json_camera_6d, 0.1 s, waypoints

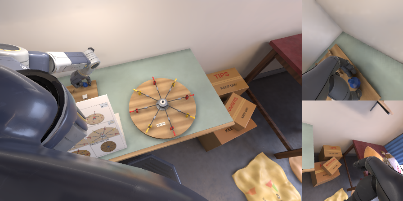R 503 62 253, 0 47 88, 43 -80 43, 96, tips 15 -12 123, 21 106 124, 4 106 125, -13 107 122, -28 104 102. L -386 -95 841, 1 47 88, 100 -3 1, 40, tips 15 -19 125, 24 -75 125, 6 -74 125, -10 -40 66, -21 -39 60. Base. Head 25 62. Camera 1505, 0 -47 -88
{"right": {"position": [0.503, 0.062, 0.253], "rotation": [-0.905, -0.376, 0.198, 0.425, -0.799, 0.426], "gripper": 0.096, "thumb": [0.015, -0.012, 0.123], "index": [0.021, 0.106, 0.124], "middle": [0.004, 0.106, 0.125], "ring": [-0.013, 0.107, 0.122], "little": [-0.028, 0.104, 0.102]}, "left": {"position": [-0.386, -0.095, 0.841], "rotation": [-0.036, -0.882, 0.469, 0.999, -0.035, 0.012], "gripper": 0.040, "thumb": [0.015, -0.019, 0.125], "index": [0.024, -0.075, 0.125], "middle": [0.006, -0.074, 0.125], "ring": [-0.010, -0.040, 0.066], "little": [-0.021, -0.039, 0.060]}, "base": [0.000, 0.000, 0.000], "head": [0.439, 1.081]}

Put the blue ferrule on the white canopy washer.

{"right": {"position": [0.503, 0.062, 0.253], "rotation": [-0.905, -0.376, 0.198, 0.425, -0.799, 0.425], "gripper": 0.096, "thumb": [0.015, -0.012, 0.123], "index": [0.021, 0.106, 0.124], "middle": [0.004, 0.106, 0.125], "ring": [-0.013, 0.107, 0.122], "little": [-0.028, 0.104, 0.102]}, "left": {"position": [-0.385, -0.094, 0.843], "rotation": [-0.043, -0.884, 0.466, 0.999, -0.041, 0.013], "gripper": 0.040, "thumb": [0.015, -0.020, 0.124], "index": [0.024, -0.075, 0.125], "middle": [0.006, -0.074, 0.125], "ring": [-0.010, -0.040, 0.066], "little": [-0.021, -0.039, 0.059]}, "base": [0.000, 0.000, 0.000], "head": [0.436, 1.081]}
